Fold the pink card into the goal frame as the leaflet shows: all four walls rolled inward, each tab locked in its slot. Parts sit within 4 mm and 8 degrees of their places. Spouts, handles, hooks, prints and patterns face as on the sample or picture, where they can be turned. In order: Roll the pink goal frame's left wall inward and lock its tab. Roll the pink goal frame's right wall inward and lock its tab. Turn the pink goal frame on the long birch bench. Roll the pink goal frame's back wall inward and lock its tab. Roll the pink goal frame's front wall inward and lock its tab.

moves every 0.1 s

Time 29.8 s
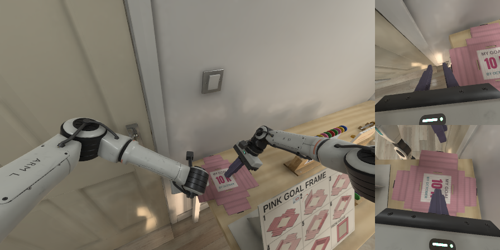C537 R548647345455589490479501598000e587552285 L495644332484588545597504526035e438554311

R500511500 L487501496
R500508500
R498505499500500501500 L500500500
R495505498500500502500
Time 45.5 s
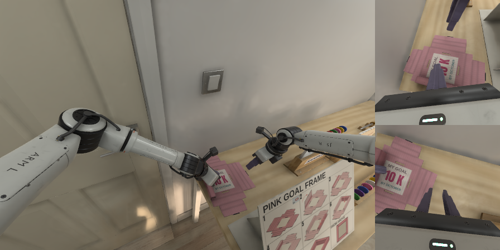C537 R580641355487596525588500547034e606541276 L536643344551578536559499419000e439548312

R511516504499516496500e492510505 L501510498502516498500e497502500
R506517502499512497500e491510506 L500510499502512498500
R501516500499508498500 L501511500501508499500
R497512499 L500513500
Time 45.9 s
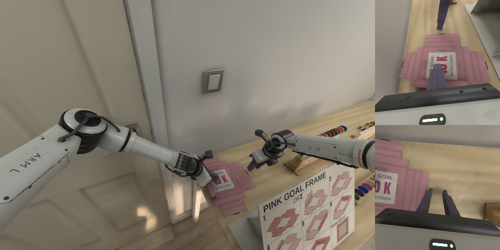C537 R585648357497597524596496527034e603544278 L536647344560576526540500409000e440548312

R493507498 L500513500500501500500
R491503498 L499512498
R492503499
R493503499
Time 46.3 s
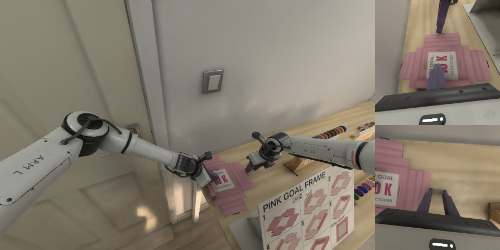C537 R583650357499597525597495525033e602545279 L536649345562574526538500408000e439551312

hold
hold
R495498499
R496494499
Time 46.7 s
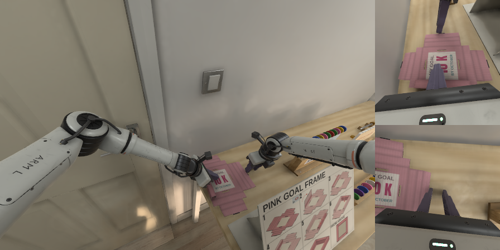C537 R583650356499597525597494525033e602544279 L536649345562574526538500408000e439550312

R495490499
R493489498
R492488498500500500500e504494498
R490488497500500499500e503494499
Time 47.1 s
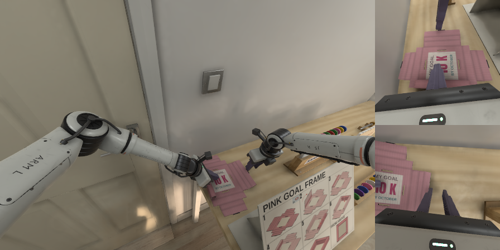C537 R582645356500597526597493525033e603541279 L536649345562574526538500408000e439551312

R487488497500500498500e500492500
R484490496500499497500
R481493495500499498500
R478497494
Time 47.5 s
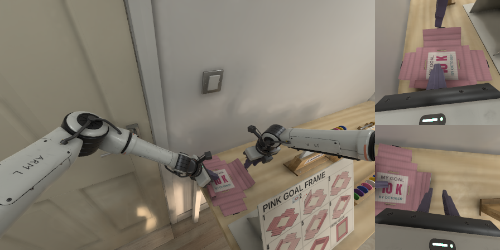C537 R577639355506596527596487525032e603537279 L536649345562574526538500408000e439551312

R475502493499499501500e495502504
R476503494e497505502
R489495497498500504500e504504498
R504488501498500506500
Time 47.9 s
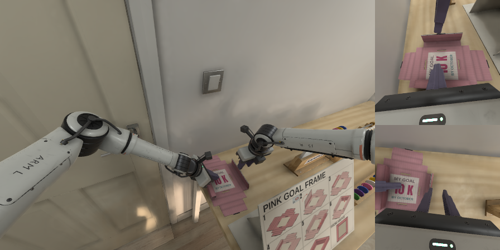C537 R570637353504596526596489525034e602537279 L537649345562574526538500408000e440551312

R510498503498500507500
R507514503498500507500
R500528501498500507500
R494530499498500506500
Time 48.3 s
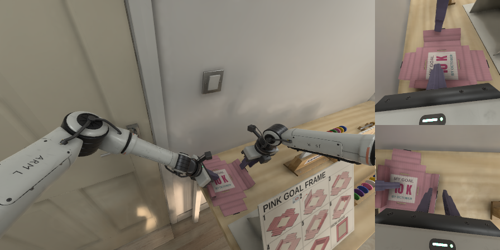C537 R572641353494597523597500525034e605542277 L537649345562574526538500408000e439550312

R489514498
R487496498501500499500
R484492497502500495500
R483498496502500492500
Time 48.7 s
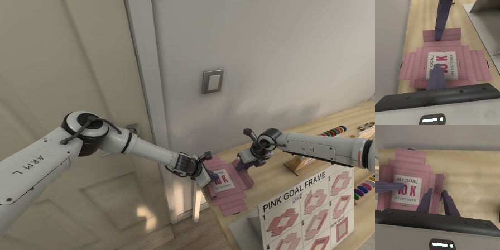C537 R566643352495597524597499525034e603542279 L536649345562574526538500408000e439551312

R489503498502500491500
R498506500502500491500
R501505501501500494500
hold
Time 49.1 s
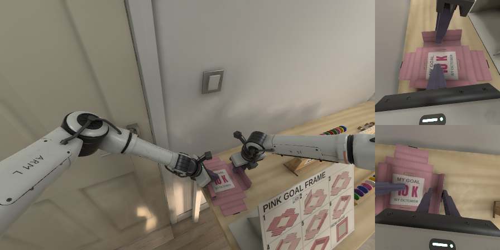C537 R564644351507596527596486525034e598540282 L536649345562574526538500408000e439551312

R500501501
R500501501500500500466
hold
hold
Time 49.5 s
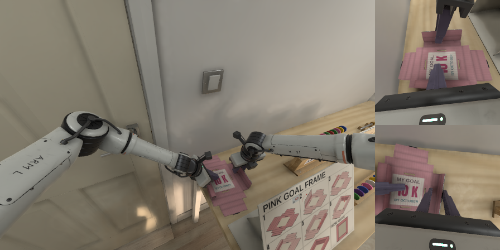C537 R564644351507596527596486525034e598540282 L536649345562574526538500408000e439550312

hold
hold
hold
hold
hold
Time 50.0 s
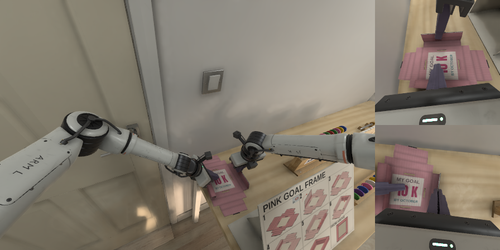C537 R564643352508596527596485525002e598540282 L536649345562574526538500408000e439550312

R493497499500499496500
R487491497502499491500
R486487497502500490500
R489487498502500491500e487495506
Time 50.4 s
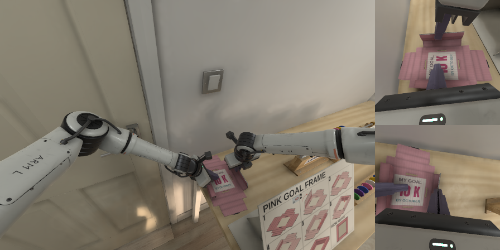C537 R561640351519593530593474524002e592536285 L536649345562574526538500408000e439550312

R500499501502499491500e489503505
R511511504502500491500
R518517506502500491500e495516502 Le504504499
R521520506502500492500e499523500
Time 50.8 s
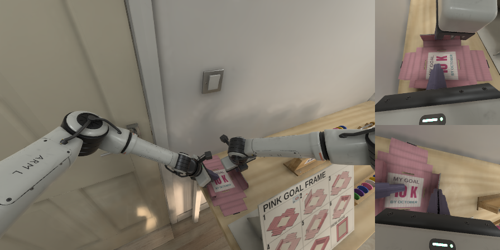C537 R563642351531589534589461523002e588540287 L537649345562574526538500408000e440551312

R520522506e502521498
R516520504500500500500
R505508502498500506500
R497493500497500509533
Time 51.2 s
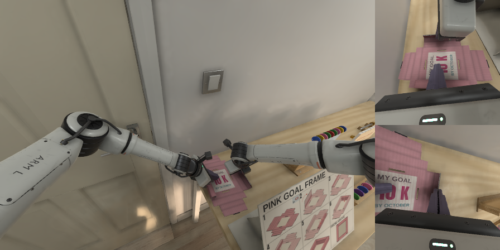C537 R569647353531589534589460523002e591545286 L537649345562574526538500408000e439551312

R496491499498500506500
R499497500
hold
hold
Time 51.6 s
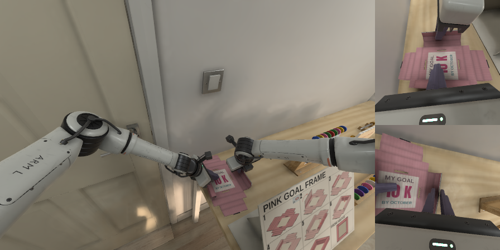C537 R567644352526591532591466524027e593543284 L537649345562574526538500408000e439550312

hold
hold
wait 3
R501502502
hold
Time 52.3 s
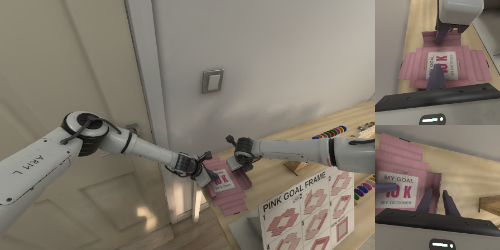C537 R567644352526591532591465524035e593543285 L537649345562574526538500408000e439550312

hold
hold
R500495501496501503500
R500488501492501506500
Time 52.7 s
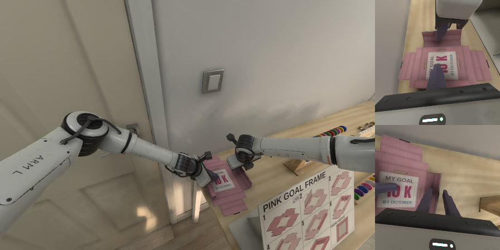C537 R568642353524593528592469524035e593543284 L537649345562574526538500408000e439550312

R501486502491502507500
R502487502491502508500
R512487504493501512500
R523491507495500514500
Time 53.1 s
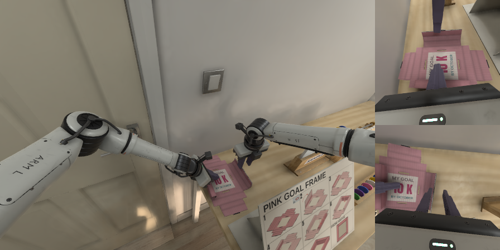C537 R571636354509598517596487525035e597541283 L537649345562574526538500408000e440550312

R525503507497500511500
R517514505498500506500
R496517500498500506500
R477516495498500509500
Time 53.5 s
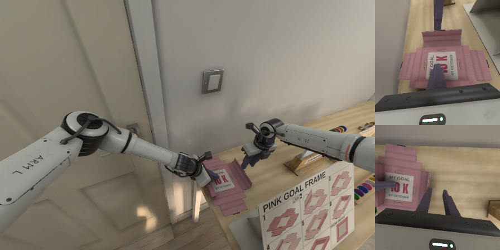C537 R573641354497599513597500526035e600546280 L537649345562574526538500408000e439550312

R474517494498500511500
R478521494497500512500
R481521495496500512500
R482519495496500511500
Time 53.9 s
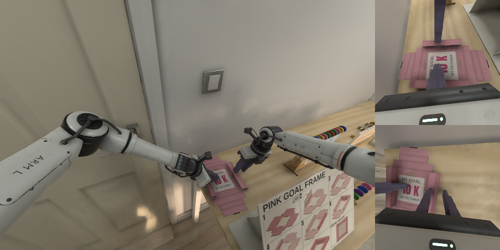C537 R564647352479597509595518525035e599553280 L536649345562574526538500408000e439551312

R483515495497500508500
R485507496499500504500
R488496497500499498500
R489487497501499494500
